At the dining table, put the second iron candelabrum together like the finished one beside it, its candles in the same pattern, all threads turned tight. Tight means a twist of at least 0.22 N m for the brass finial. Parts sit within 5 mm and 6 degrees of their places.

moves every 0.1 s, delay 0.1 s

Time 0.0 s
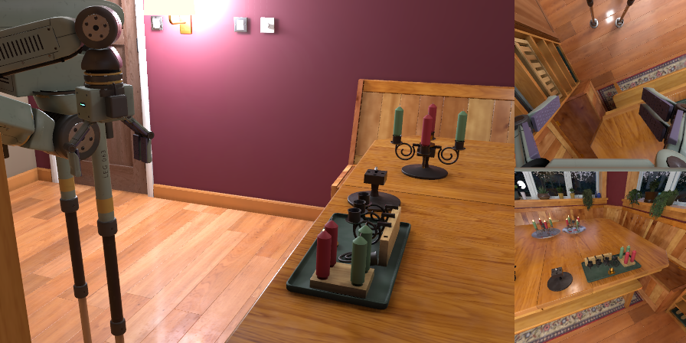C518 R435571480500600500572500569120e348536476

hold
B501502501
B504506504
B508513507
B512520511
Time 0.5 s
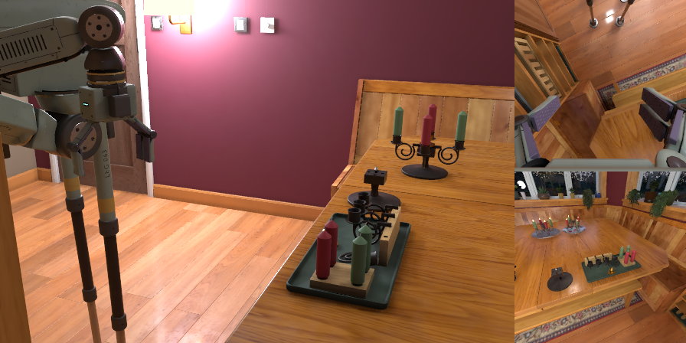C518 R438571481500600500571500570120e352536476

B515527514
B518532517
B521537520
B523539522
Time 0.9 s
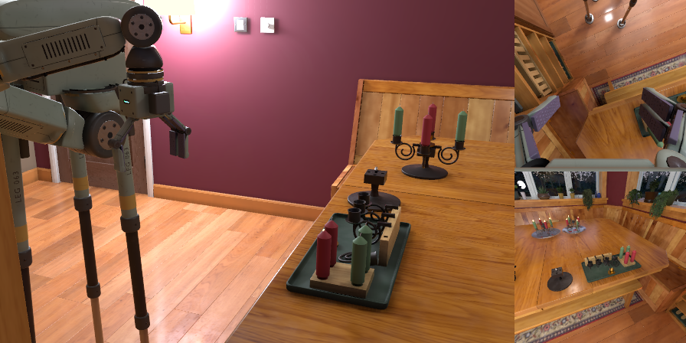C518 R458571489500600500568500573120e372536480

B523541523
B524543524
B524542523
B524542523
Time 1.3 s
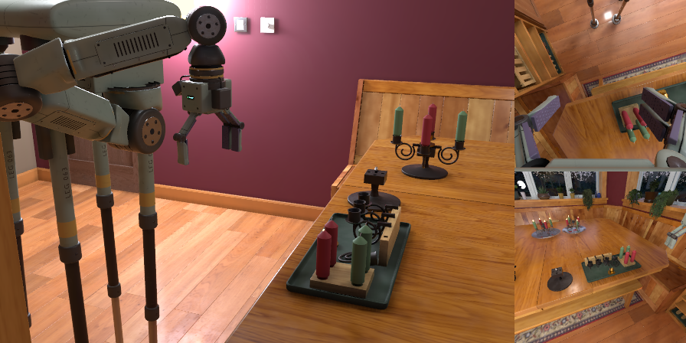C518 R484571502500600500563500578120e398536487

B522539521
B521537520
B518531517
B515526515
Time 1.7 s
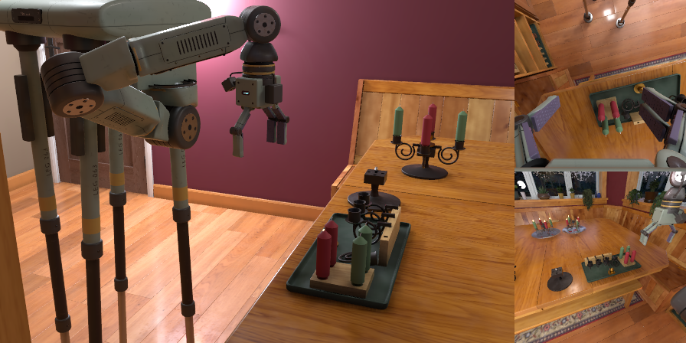C518 R505571514500600500558500581120e421536494

B511520511
B508514508
hold
hold
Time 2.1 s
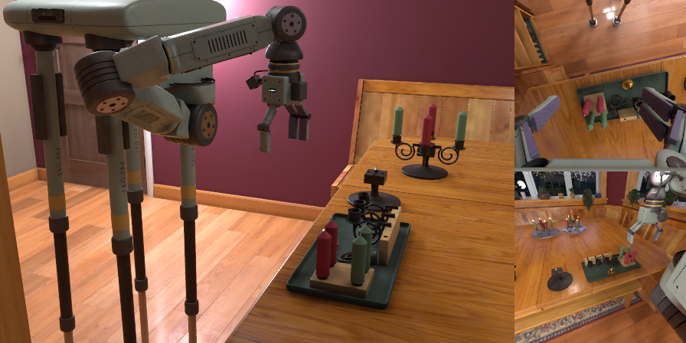C518 R514571520500600500556500583120e430536498

hold
hold
hold
hold
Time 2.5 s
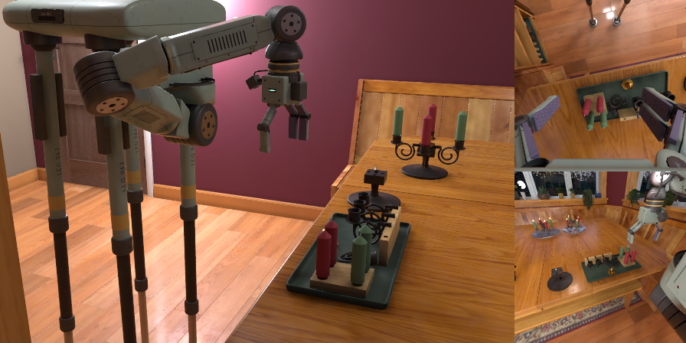C518 R514571519500600500556500583120e430536498

hold
R506503504500501500488
R513507508500504500475
R521512513500511500500
R524514515500519499468
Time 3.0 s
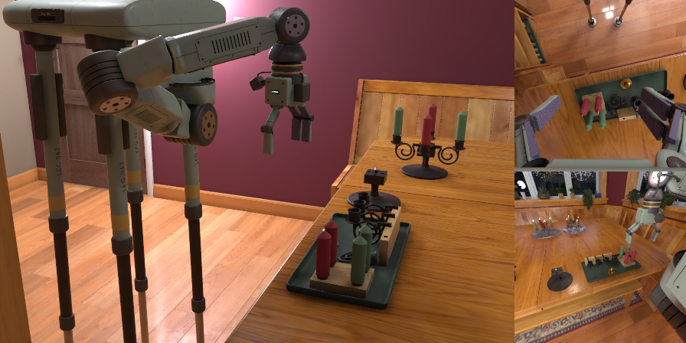C518 R517573521500600500560500580112e434534497

R527515517500523499500e526492497
R527514517500525499472e533504491
R527515517500525498500e536513488
R528515517500525498477e535510491
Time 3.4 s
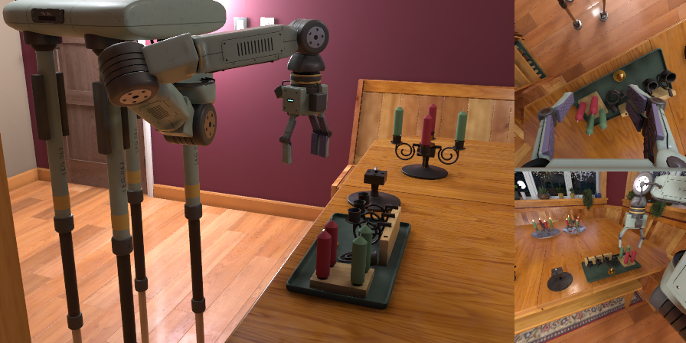C518 R528579528501600500583500556076e447534494

R527515517500525498500e535510493
R528515517500525499482e535506496
R528515517500525499500e536509496
R527515517500525498500e534506500
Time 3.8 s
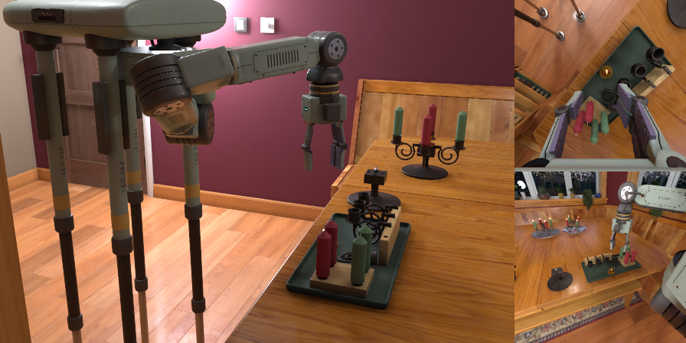C518 R540585535502600499597499524051e463537492

R527515518501525498500e532505501
R527515517501525498500e532509501
R527516516501525498500e532508503
R526518516500524498500e529502506
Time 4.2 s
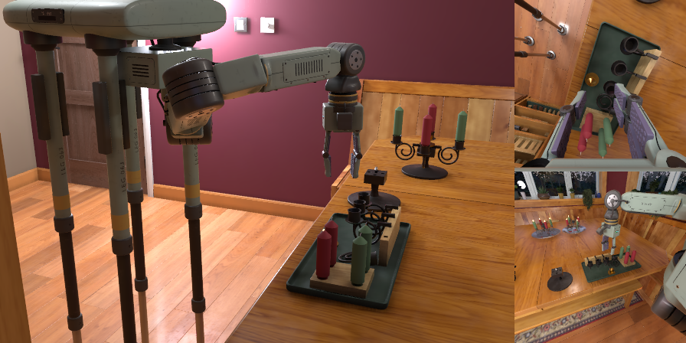C518 R553593543503600499598497483046e477540493

R523518514500519499500
R518518512500512499500
R512516507
R506513504
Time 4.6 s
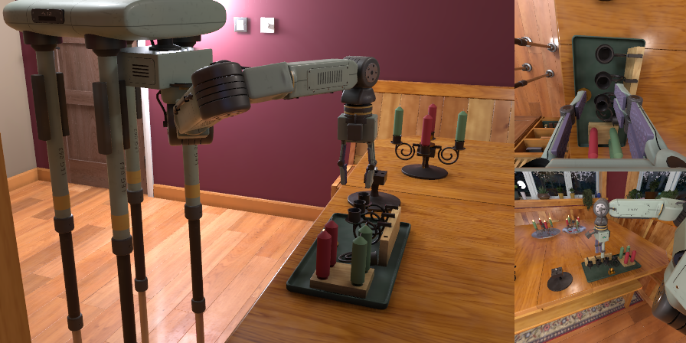C518 R560599548504600498593496464046e486540496

R502507502501500499500
hold
R500500500
hold
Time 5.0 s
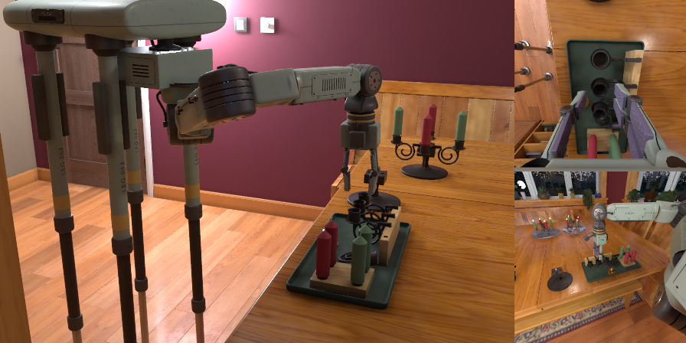C518 R561602549505600499593495464046e486541495

hold
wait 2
R500507499500501500500
R501514499
R501521500
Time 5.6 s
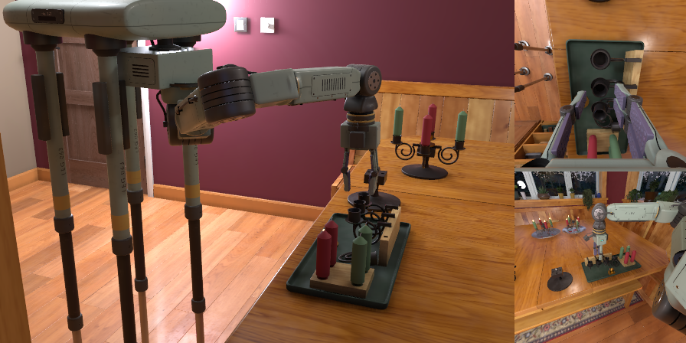C518 R561604548505600499593495463046e487542495

R501524500500501500500
R500521500
R500515500
R500507500
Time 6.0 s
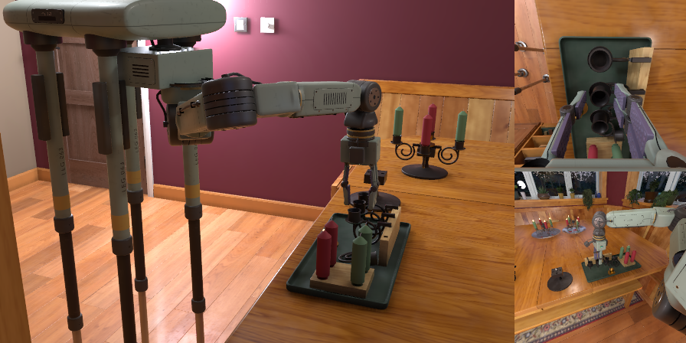C518 R562613548504600499593495463046e488546494

hold
hold
R500500500500500500468
hold
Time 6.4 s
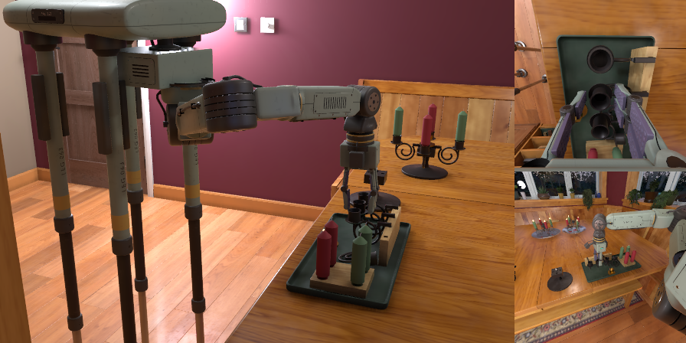C518 R562614548504600499593495463043e488546494

hold
hold
hold
hold
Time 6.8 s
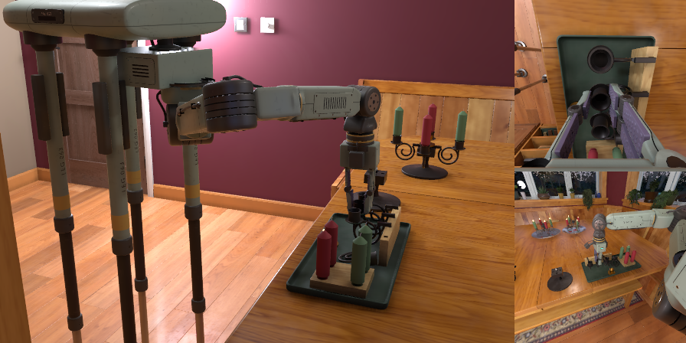C518 R562614548504600499593495463029e488546494

hold
hold
hold
hold
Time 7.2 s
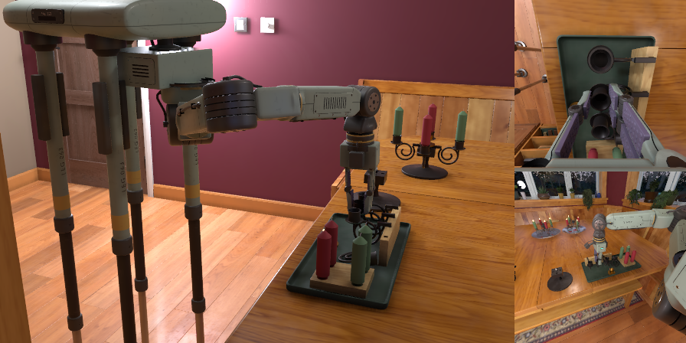C518 R562614548504600499593495463028e488546494

R501494500
R501488500
R500481500
R500475501
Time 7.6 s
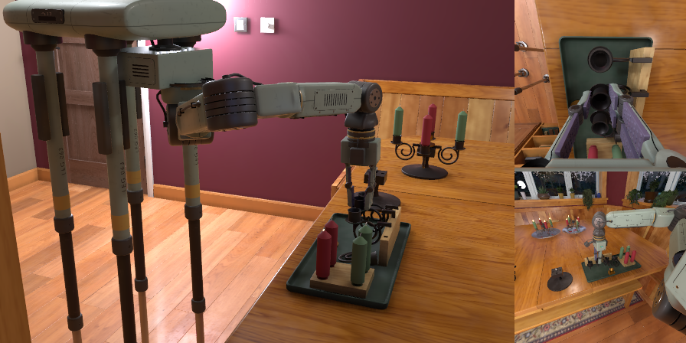C518 R562610548504600499593496463028e487544495

R502465506500504499500
R505458512500509500500e510493506
R508460521501514501500e519493510
R511469528501518501500e524489515
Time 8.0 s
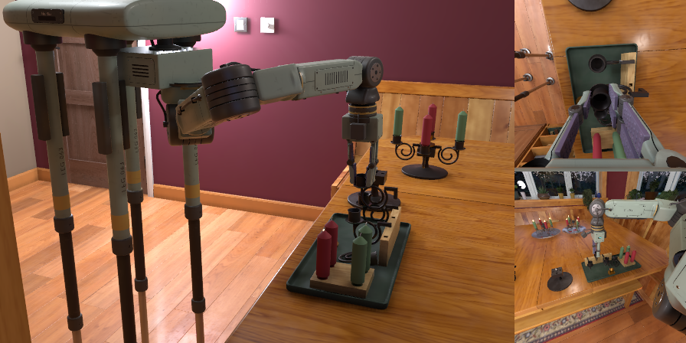C518 R564594553504600499588496452028e491540497

R513478533501521500500e530493517
R513483536501521500500e532497518
R514487538501521500500e531492522
R515490538501521500500e531494524
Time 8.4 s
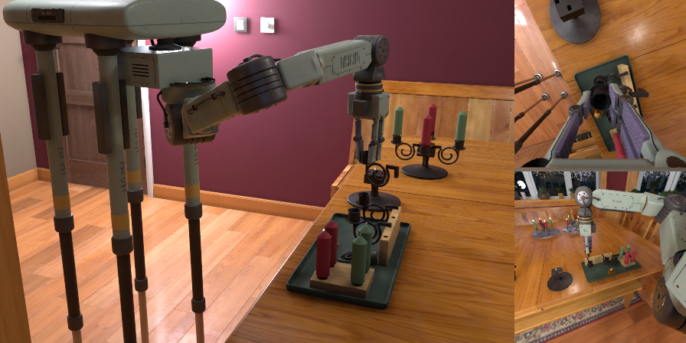C518 R570586570503600499567497426028e503536506

R515493539501521500500e533501524
R515495540501521500500e531499526
R515497540501521500500
R515497540501521500500e528498529
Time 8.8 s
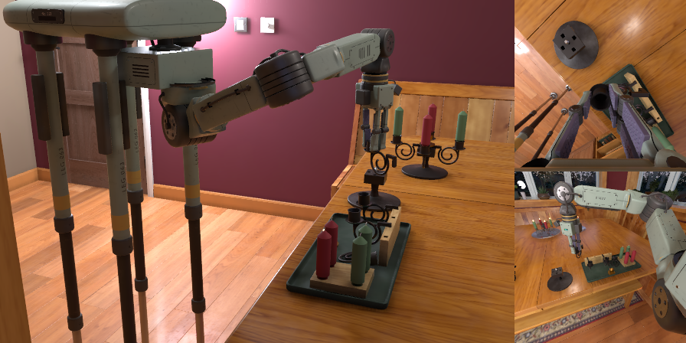C518 R576584586502600499541498409028e516535517

R515497539501521500500e529506528
R515498540501521500500e527503531
R515499540501521500500
R515500540500521500500
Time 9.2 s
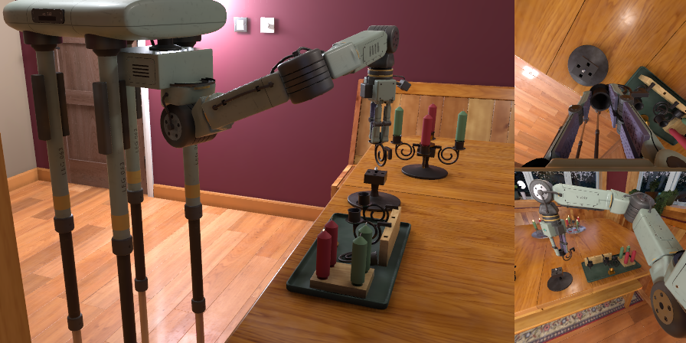C518 R582583601501600500516499401028e527535530

R515501540500521500500
R515503539501520500500
R515506539501521500500
R514510538500521500500
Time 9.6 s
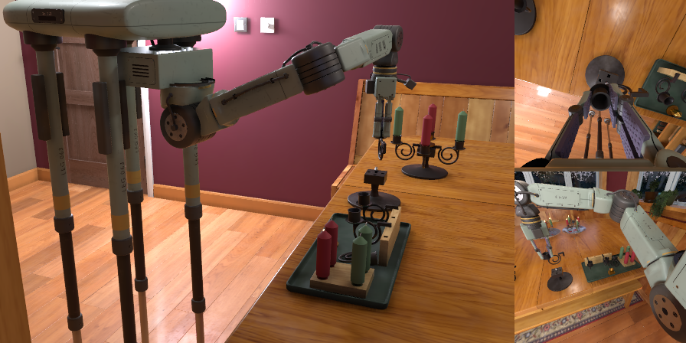C518 R589585619499600500482500402028e535534545

R514516537500519500500
R513522534500516500500
R509526523501510499500
R505527513
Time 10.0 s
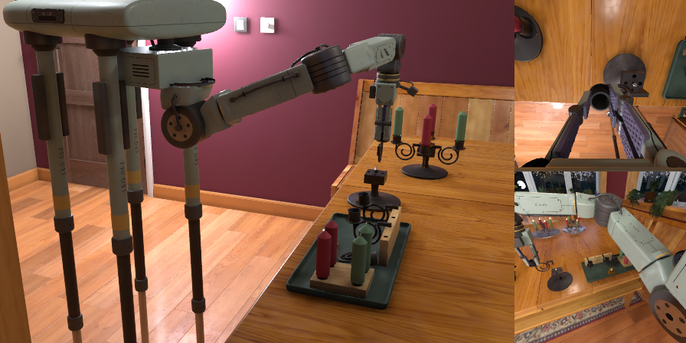C518 R594593631499600500463499407028e541538558

R502523505
R500516502500500500500
R500508500
hold
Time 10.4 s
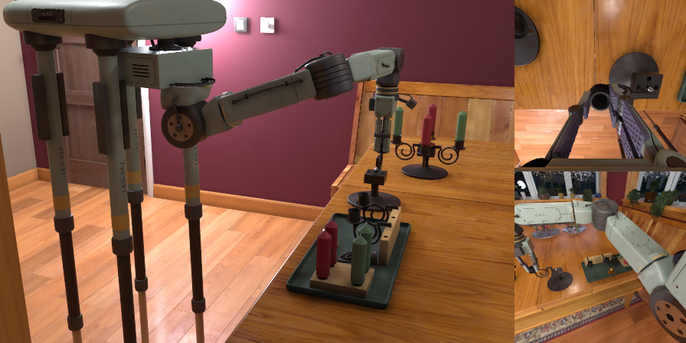C518 R594600632500600500463500407028e542541558

hold
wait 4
R500501500
R500502499
R500504499
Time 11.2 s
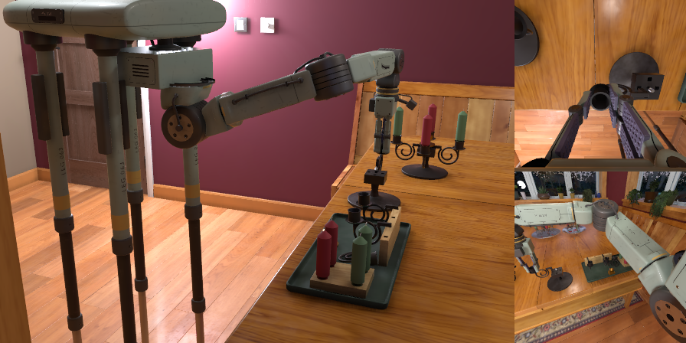C518 R594601632500600500463500407028e542541558

R500505499
R500506500
R500506500
R499506500
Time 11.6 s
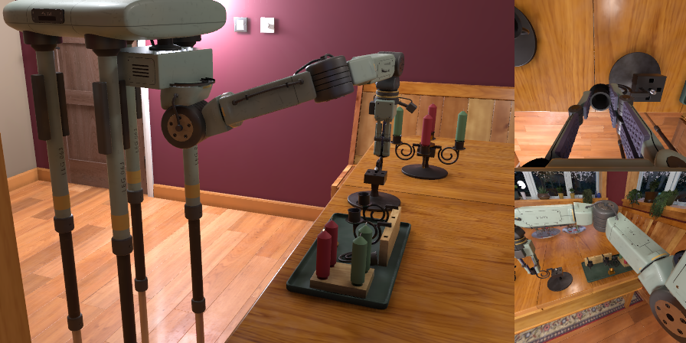C518 R594603632500600500463500407028e542542558

R499506500
R500506500
R500505500
R500505500
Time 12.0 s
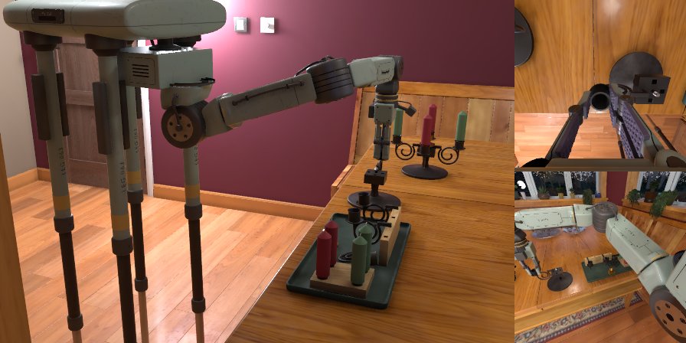C518 R594606632500600500463500407028e543543557

R500505500
R500504500
hold
hold
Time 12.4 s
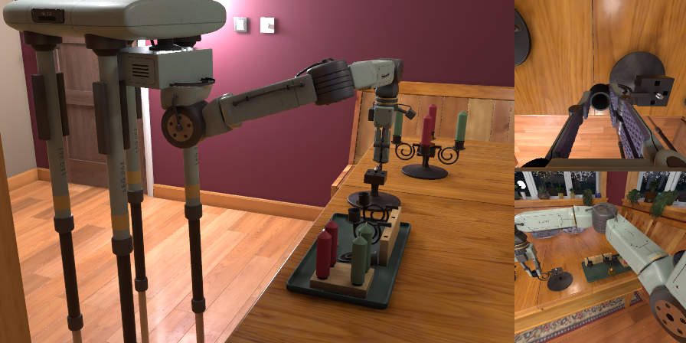C518 R594607632500600500463500407028e543544557

R500500500500500500518
hold
hold
hold
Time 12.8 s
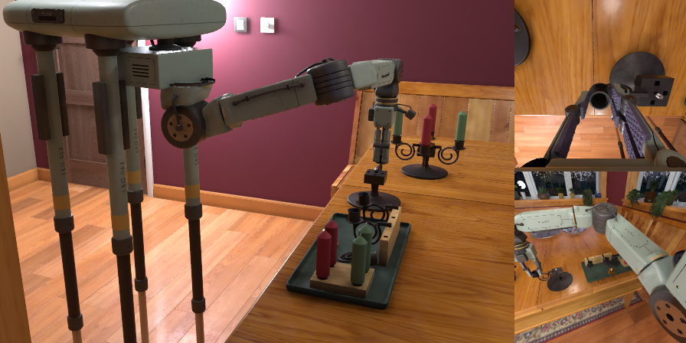C518 R594607632500600500463500407043e543544557

hold
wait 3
R500498500
R500490500
R499482498
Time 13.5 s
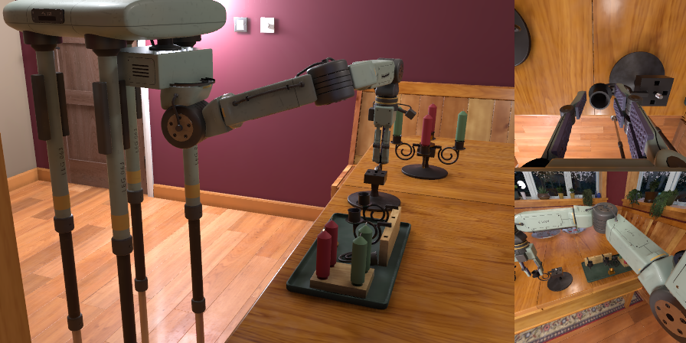C518 R594605632500600500463500407046e543543557

R497475491
R494475482500502500500
R490482473500507500500e490494473
R487491468500513500500e491504467
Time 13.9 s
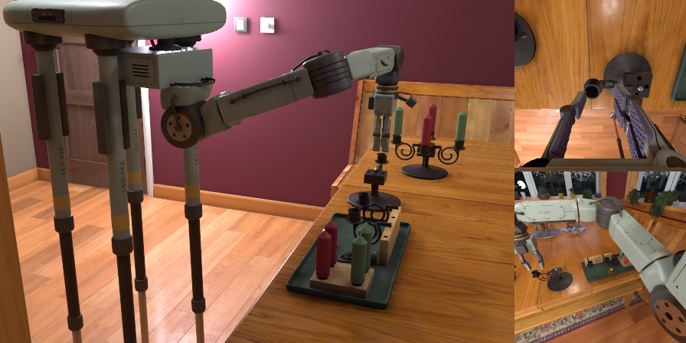C518 R592596625500600500459500409046e539539551

R487497466500519500500e489503465
R488499467500523500500e487499469
R488500469499524500500e488505470
R488501468499525500500e488506471
